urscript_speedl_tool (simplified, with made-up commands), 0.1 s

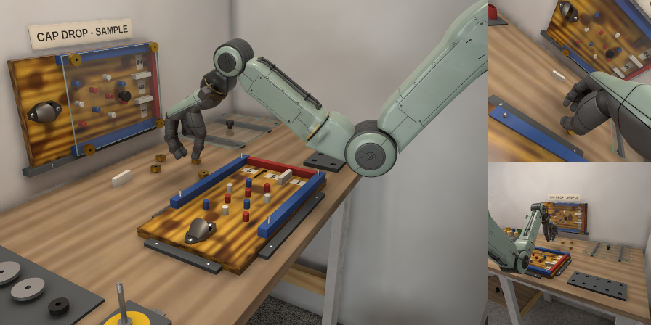R -136 361 924, 1 100 0, -87 1 49, 22, tips 19 35 148, 31 77 150, 8 77 150, -14 48 79. Base. Camera 455, 0 39 92, 100 0 0

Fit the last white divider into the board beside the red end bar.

speedl(in_tool([0.079, 0.209, 0.001, 0.00, 0.01, -0.10]), a=5)
rq_move(206)
set_thumb([0.000, 0.000, 0.000])
set_index([0.000, 0.000, 0.000])
set_middle([0.000, 0.000, 0.000])
set_ring([0.000, 0.000, 0.000])
set_base([0.000, 0.000, 0.00])
